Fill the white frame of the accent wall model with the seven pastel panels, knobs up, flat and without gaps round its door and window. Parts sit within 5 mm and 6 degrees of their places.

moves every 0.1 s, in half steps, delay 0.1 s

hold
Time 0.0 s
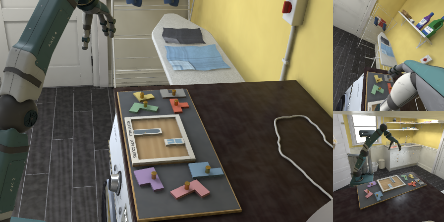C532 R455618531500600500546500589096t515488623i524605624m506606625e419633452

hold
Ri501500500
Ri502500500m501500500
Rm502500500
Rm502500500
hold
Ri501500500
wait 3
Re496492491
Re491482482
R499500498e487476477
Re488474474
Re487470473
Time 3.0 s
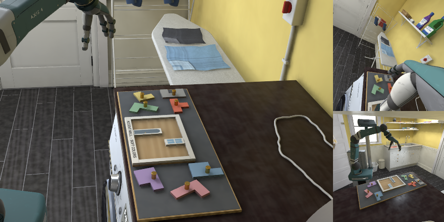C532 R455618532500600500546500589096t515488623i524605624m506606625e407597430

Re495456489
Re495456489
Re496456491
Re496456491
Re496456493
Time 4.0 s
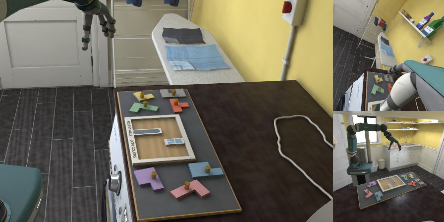C532 R455618532500600500546500589096t515488623i524605624m506606625e405573425

Re499460498
Re500466500
Re500472500
R499498498e500476500
Re500480500
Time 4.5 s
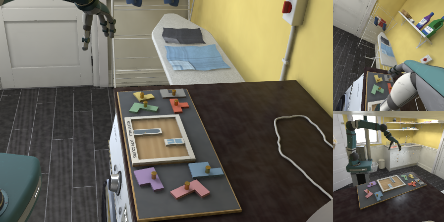C532 R455618532500600500546500589096t515488623i524605624m506606625e405563425

Re500484500
Re501486502
hold
hold
hold
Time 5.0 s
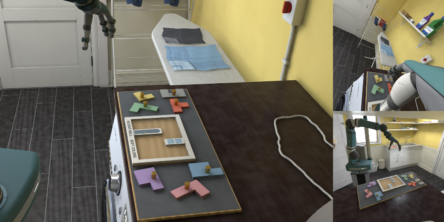C532 R455618531500600500546500589096t515488623i524605624m506606625e405559425

R500498500
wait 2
R513496494500502500500t500508501i500489501m500492500
R528494489497506499500t500511501i500485501m500488500
R544492483496508501500t500514501i500487500m500488500
R555492478496510501500t500512500i500489500m500488500
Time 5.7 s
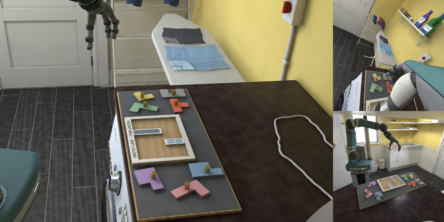C532 R459617530500600499548501587083t515497624i524592626m506597625e405559426

R567490468494512499500t500512500i500488500m500488500
R577488461494514499500t500512500i500488500m500488500
R588484452493516500500t500512500i500488500m500488500
R596482442491518501500t500511500i500488500m500488500
R602484430491520501500t500510500i500488500m500488500
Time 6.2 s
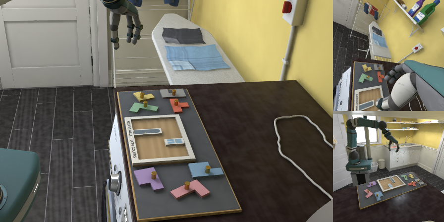C532 R478614520499600494559506580046t515516625i524574625m506578625e409560428

R608482420491520501500t500509500i500494500m500488500
R610480406491522501500t500509500i500496500m500495500
R611478396489522502500t500504500i500498500m500496500
R609480383491524504500i500499500m500499500
R606478373491524504500t500506498i499496499m500495498
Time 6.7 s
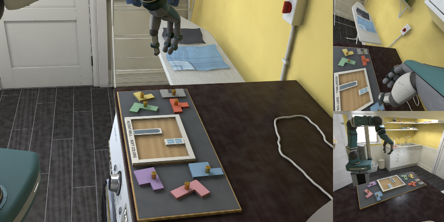C532 R506609497494599486574514566023t515527625i524565626m506566626e417561430

R599478363491524504500t500501500i500499500m500499500
R592478356490524507500t500507498i500496499m500497499
R583478350491524508500t501512497i499495498m500495498
R575478345493524507500t500499500i500502500m500501500
R561478342493524507500t500494502
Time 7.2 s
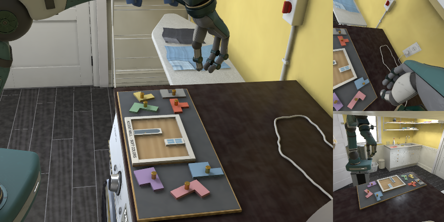C532 R529603462484597481585523547008t516537622i523559624m506560624e431565428

R550478343493522507500
R539480348494520506500
R532482352496520508500t500499500
R522482359496520508500e543518460
R513484367497518507500e539518458
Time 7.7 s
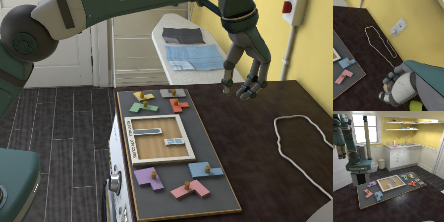C532 R540597420473594481591532526020t515529624i524564625m506564625e446571418

R505486380497516507500
R500488395499514506500
R500488409498512504500
R496490421498510504500
R494494437499508503500
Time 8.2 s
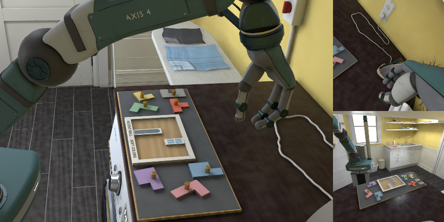C532 R540594396467593483592536514020t515529624i524564625m506564625e454576410

R494496454499506503500
R496496476
R499498491
hold
hold
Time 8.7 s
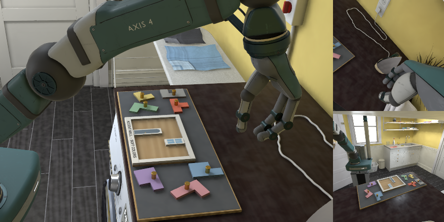C532 R539593388464592484592537511020t515529624i524564625m506564625e458580405

B500500503
B500500511
B500500523
R499500503 B500500535
B500500546
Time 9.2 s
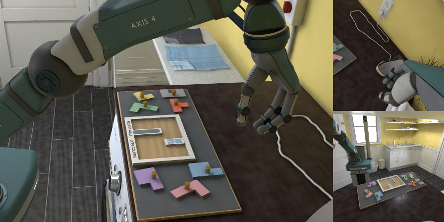C532 R541593395465592483591537515020t515529624i524564625m506564625e458580408

R499500503 B500500556
B500500565
B500500571
B500500575
R500500500 B500500577
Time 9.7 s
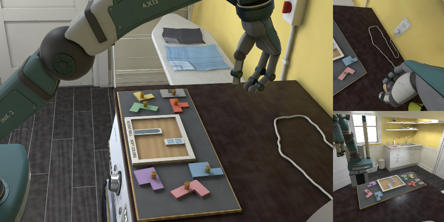C532 R542593431470592475586537536020t515529624i524564625m506564625e459580423

B500500578
B500500577
B500500575
B500500570
B500500563
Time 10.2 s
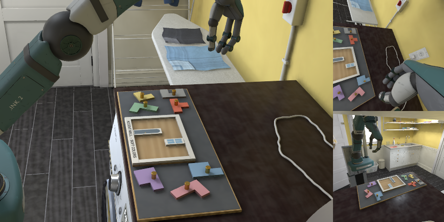C532 R532593475478592468572537558020t515529624i524564625m506564625e455580444

B500500554
B500500544
B500500533
R502500499 B500500521
B500500509
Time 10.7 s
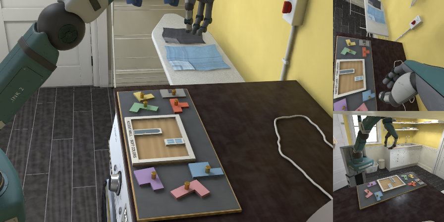C532 R521593499484592465561537570020t515529624i524564625m506564625e449580456

R502500496
hold
hold
hold
R502508496502512503500
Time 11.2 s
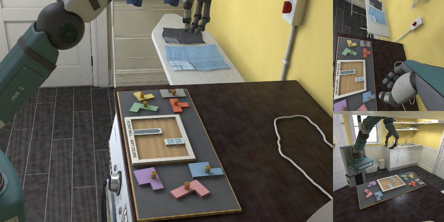C532 R520593499484592464561537570020t515529624i524564625m506564625e448580457

R506518491504524507500
R510528486504538509500
R513534484506548513500
R516544480507560514500
R517552475507570517500
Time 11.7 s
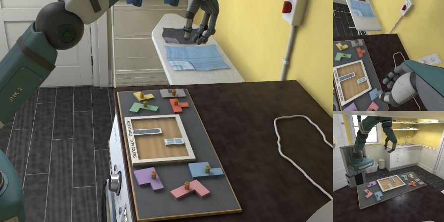C532 R522600497467591476577541550020t515529624i524564625m506564625e448579455

R518558469507580517500
R520564468507588517500
R519570466505596518500
R516574463503602519500
R517578460500606519500
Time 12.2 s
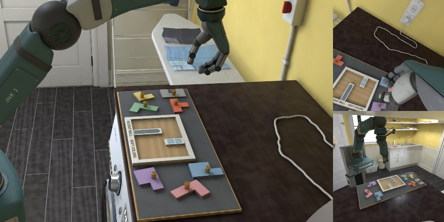C532 R526617490448584516583554484020t515529624i524564625m506564625e448577450

R515580461498608518500
R515580464494610516500
R513580465491608515500
R511578469488604515500
R510576472485600514500
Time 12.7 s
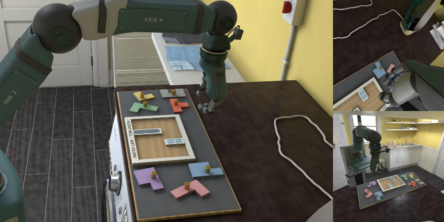C532 R531638482474580555523560423020t515529624i524564625m506564625e449577446

R510572475482596512500
R509568477481590510500
R510566482481580508500
R507566486481572508500
R507570488481562508500
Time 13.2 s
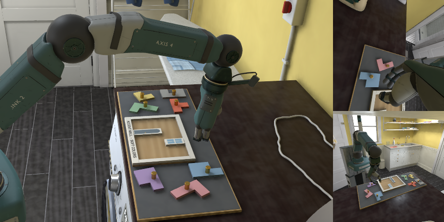C532 R535657475510587548452546426020t515529624i524564625m506564625e456583446

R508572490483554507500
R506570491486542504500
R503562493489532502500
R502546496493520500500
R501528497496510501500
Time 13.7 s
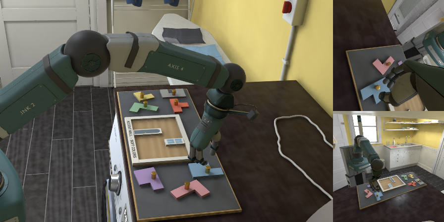C532 R537675472522593529423535446020t515529624i524564625m506564625e463592449

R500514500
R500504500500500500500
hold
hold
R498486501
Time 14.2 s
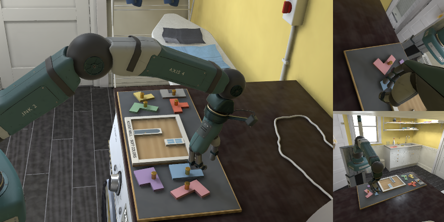C532 R537678471522594527422534448020t515529624i524564625m506564625e464593449

R494472502502496499500
R472458504507484496500
R447450511512468492500
R422456516515454490500
R412472519515448490500
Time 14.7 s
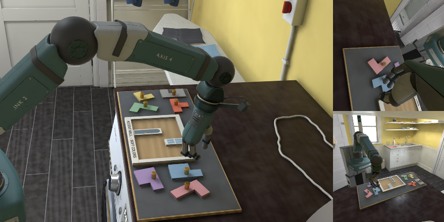C532 R529669474521591536433541438020t515529624i524564625m506564625e457584448

R423484517512452490500
R443492511509464492500
R470496505505480497500
R491498501
hold
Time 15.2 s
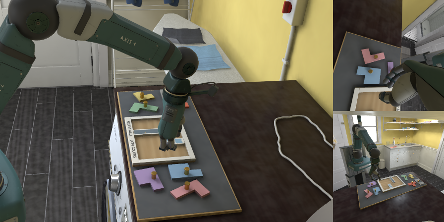C532 R513665477514586550458551424020t515529624i524564625m506564625e439570445

hold
R512502490496518505500
R525504479489538509500
R536512471484554513500
R540518469483558514500
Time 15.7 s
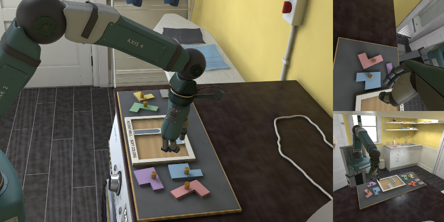C532 R517666474518589543443545431020t515529624i524564625m506564625e443572445

R530526476485544510500
R517532486490526507500
R506536494495512503500
R502536499
R500532500
